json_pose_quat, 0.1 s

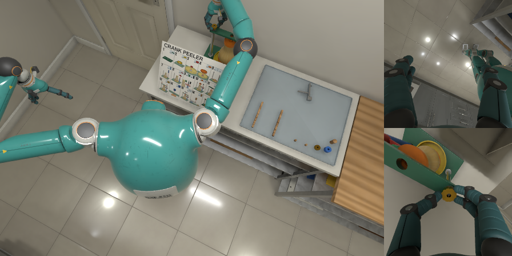R 576 -343 263, 2 0 -100, -9 100 0, 21, tips 0 -19 145, 12 19 146, -12 18 146. L 232 430 277, 0 0 -100, 0 -100 0, 126, tips 0 75 145, 12 -74 147, -12 -74 147. Base. Camera -232 -150 1131, 30 -3 -95, -9 -100 0
{"right": {"position": [0.576, -0.343, 0.263], "rotation": [0.008, -0.044, 0.999, 0.000], "gripper": 0.021, "thumb": [0.000, -0.019, 0.145], "index": [0.012, 0.019, 0.146], "middle": [-0.012, 0.018, 0.146]}, "left": {"position": [0.232, 0.430, 0.277], "rotation": [0.000, 1.000, 0.000, -0.001], "gripper": 0.126, "thumb": [0.000, 0.075, 0.145], "index": [0.012, -0.074, 0.147], "middle": [-0.012, -0.074, 0.147]}, "base": [0.000, 0.000, 0.000]}

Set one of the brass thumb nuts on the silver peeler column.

{"right": {"position": [0.575, -0.343, 0.262], "rotation": [0.008, 0.191, 0.982, 0.002], "gripper": 0.006, "thumb": [0.000, -0.006, 0.140], "index": [0.012, 0.008, 0.142], "middle": [-0.012, 0.007, 0.142]}}
